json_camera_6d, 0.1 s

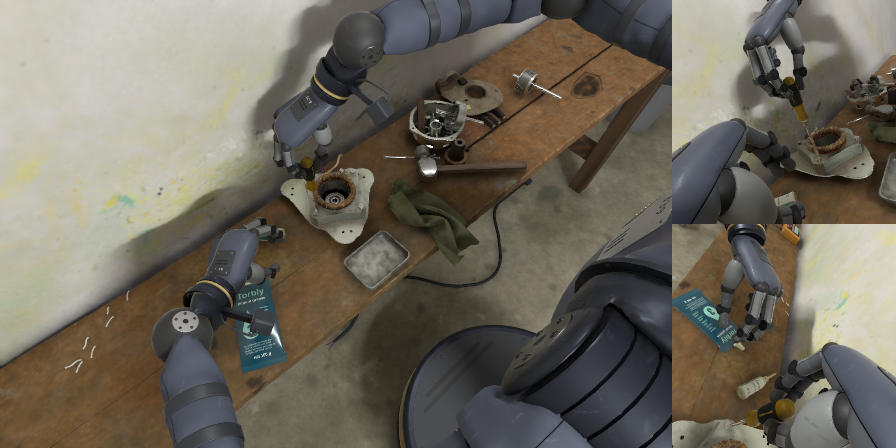R -48 -97 751, 5 48 87, -91 38 -16, 15, tips 16 29 124, 24 60 125, 7 60 125, -10 42 60, -22 40 54. L -102 48 748, 39 6 92, 1 100 -7, 31, tips 15 -24 125, 24 -69 126, 6 -69 125, -10 -40 66, -21 -39 59. Base. Camera 783, -3 -53 -85
{"right": {"position": [-0.048, -0.097, 0.751], "rotation": [0.407, 0.789, -0.459, -0.912, 0.377, -0.161], "gripper": 0.015, "thumb": [0.016, 0.029, 0.124], "index": [0.024, 0.060, 0.125], "middle": [0.007, 0.060, 0.125], "ring": [-0.010, 0.042, 0.060], "little": [-0.022, 0.040, 0.054]}, "left": {"position": [-0.102, 0.048, 0.748], "rotation": [0.919, -0.037, -0.393, 0.011, 0.998, -0.068], "gripper": 0.031, "thumb": [0.015, -0.024, 0.125], "index": [0.024, -0.069, 0.126], "middle": [0.006, -0.069, 0.125], "ring": [-0.010, -0.040, 0.066], "little": [-0.021, -0.039, 0.059]}, "base": [0.000, 0.000, 0.000]}

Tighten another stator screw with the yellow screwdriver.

{"right": {"position": [-0.050, -0.098, 0.750], "rotation": [0.385, 0.799, -0.462, -0.922, 0.356, -0.151], "gripper": 0.001, "thumb": [0.017, 0.036, 0.122], "index": [0.023, 0.057, 0.125], "middle": [0.006, 0.057, 0.124], "ring": [-0.010, 0.042, 0.059], "little": [-0.021, 0.040, 0.054]}, "left": {"position": [-0.102, 0.048, 0.747], "rotation": [0.919, -0.037, -0.393, 0.011, 0.998, -0.068], "gripper": 0.031, "thumb": [0.014, -0.023, 0.125], "index": [0.024, -0.069, 0.126], "middle": [0.006, -0.069, 0.125], "ring": [-0.010, -0.040, 0.066], "little": [-0.021, -0.039, 0.059]}, "base": [0.000, 0.000, 0.000]}
